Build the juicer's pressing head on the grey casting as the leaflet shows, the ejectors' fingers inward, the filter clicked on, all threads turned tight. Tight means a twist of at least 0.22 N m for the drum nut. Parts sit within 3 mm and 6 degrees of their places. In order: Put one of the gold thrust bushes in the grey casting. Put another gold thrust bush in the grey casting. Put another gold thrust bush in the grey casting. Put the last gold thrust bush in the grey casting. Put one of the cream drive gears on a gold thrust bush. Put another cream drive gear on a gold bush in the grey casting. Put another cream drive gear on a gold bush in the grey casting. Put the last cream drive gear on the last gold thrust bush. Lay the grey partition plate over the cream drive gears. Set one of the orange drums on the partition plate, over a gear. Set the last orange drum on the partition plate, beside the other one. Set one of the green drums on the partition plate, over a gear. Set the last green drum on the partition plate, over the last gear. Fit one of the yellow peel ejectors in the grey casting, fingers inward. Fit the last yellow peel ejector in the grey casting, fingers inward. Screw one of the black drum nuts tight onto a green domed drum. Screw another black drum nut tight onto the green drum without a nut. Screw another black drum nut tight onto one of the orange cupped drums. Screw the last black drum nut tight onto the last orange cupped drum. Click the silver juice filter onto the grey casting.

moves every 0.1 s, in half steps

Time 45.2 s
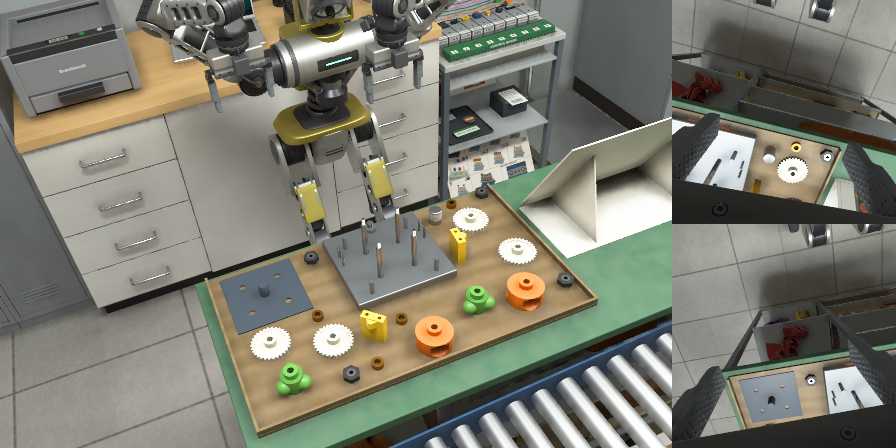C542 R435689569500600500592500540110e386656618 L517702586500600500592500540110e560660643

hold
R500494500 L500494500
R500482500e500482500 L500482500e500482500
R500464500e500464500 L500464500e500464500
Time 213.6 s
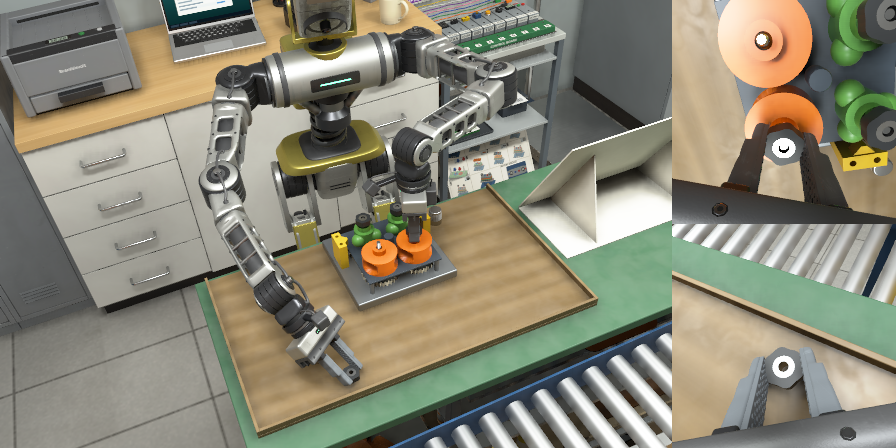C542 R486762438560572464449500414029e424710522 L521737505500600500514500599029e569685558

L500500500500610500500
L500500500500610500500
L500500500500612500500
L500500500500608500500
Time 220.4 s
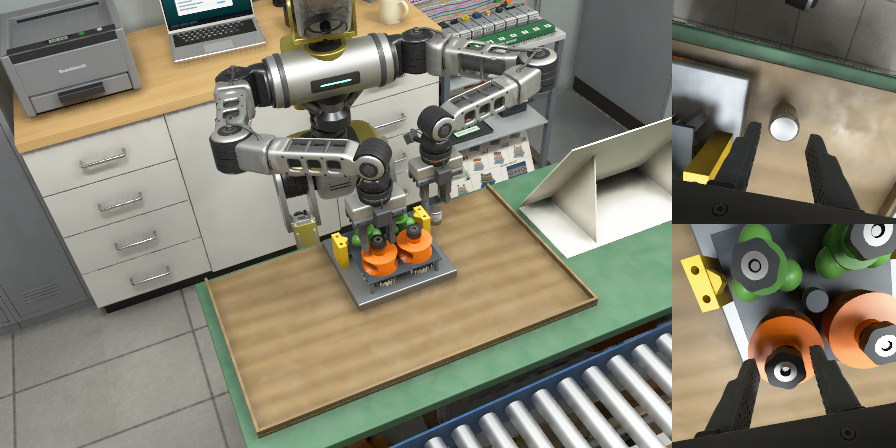C542 R502736498500600501594500535046e434686521 L537752545500600500593500536041e597693584

hold
hold
R502502500
R502502500500500500472
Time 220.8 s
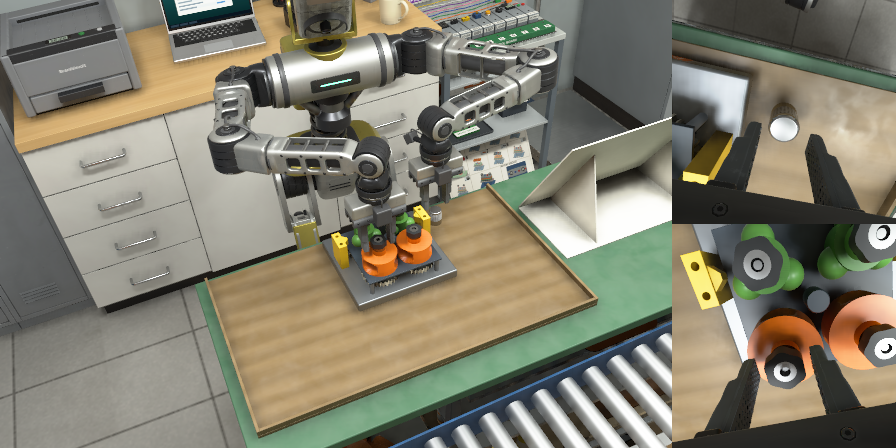C542 R502736498500600500593500536046e434686521 L537752545500600500593500536041e597693584

hold
hold
hold
R500500500500508500500
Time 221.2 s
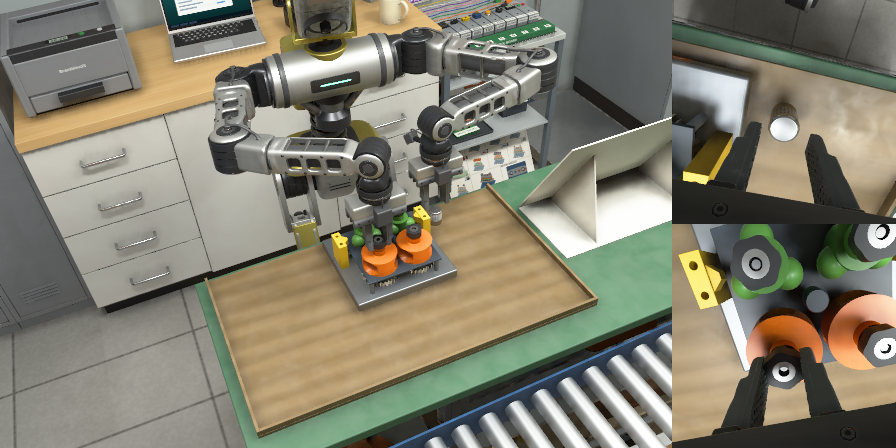C542 R502736498500600500593500536029e434686521 L537752545500600500593500536041e597693584

R500500500500546502500e502490501
R500500500500588502500
R500500500500608500500
R500500500500610500500
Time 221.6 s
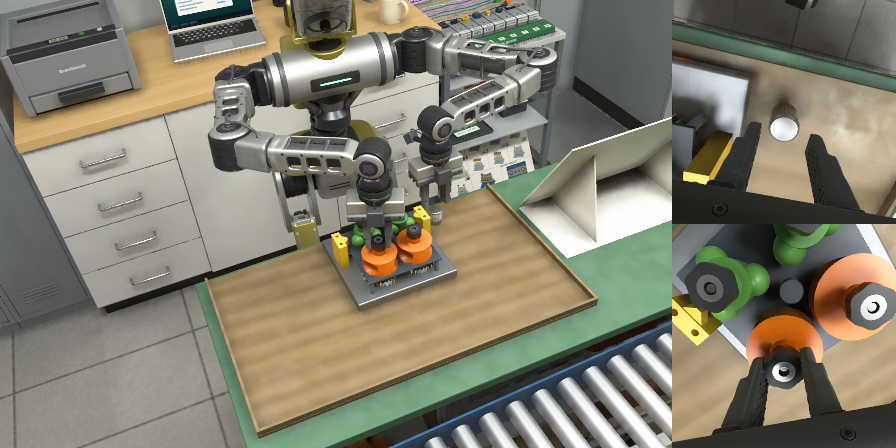C542 R502736498500600500598500482029e434684521 L537752545500600500593500536041e597692584

R500500500500610500500
R500500500500612500500
R500500500500612500500
R500500500500612500500
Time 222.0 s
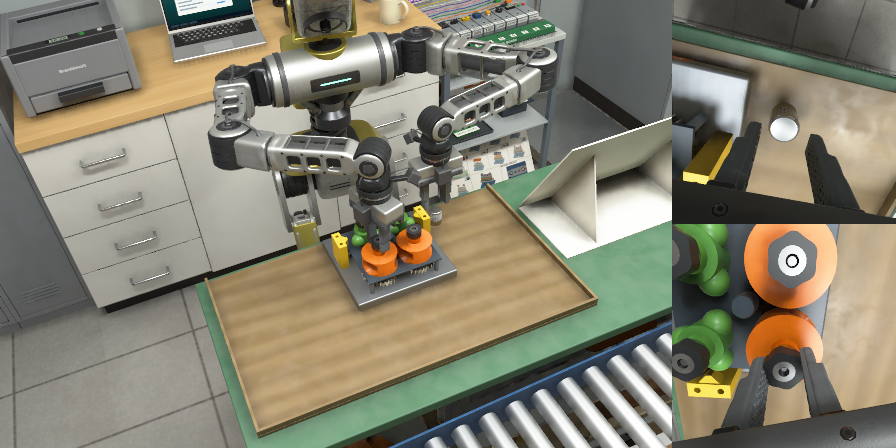C542 R502736498500600500553500415029e434684522 L537752545500600500593500536041e597692584

R500500500500612500500
R500500500500612500500e502490501
R500500500500612500500
R500500500500612500500
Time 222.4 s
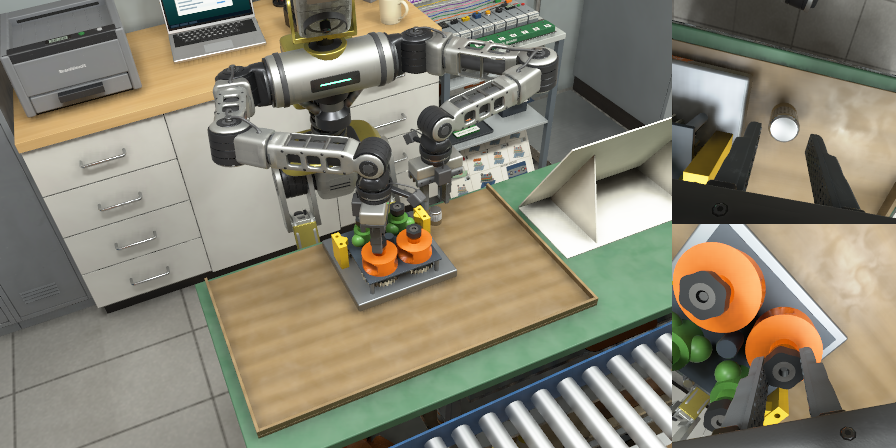C542 R502736498500600500472500404029e434682522 L537752545500600500593500536041e597692584

R500500500500612500500
R500500500500610500500
R500500500500610500500e503484503
R500500500500612500500
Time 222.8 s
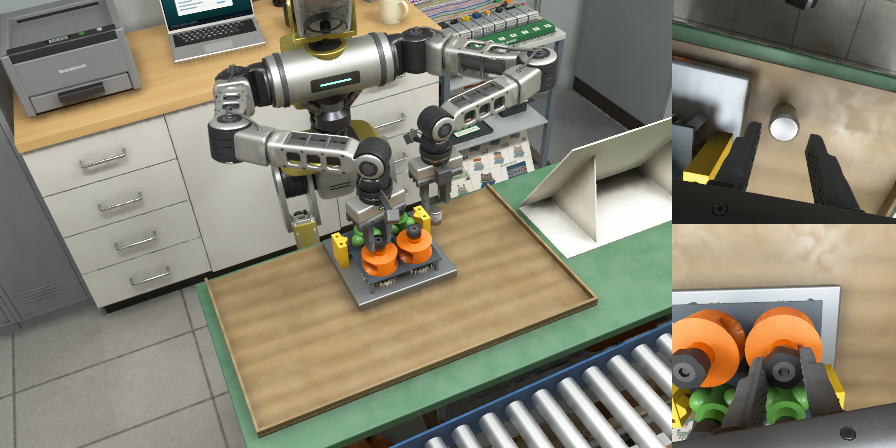C542 R502736498500600500410500455029e434680522 L537752545500600500593500536041e597693584

R500500500500612500500
R500500500500612500500
R500500500500612500500
R500500500500612500500
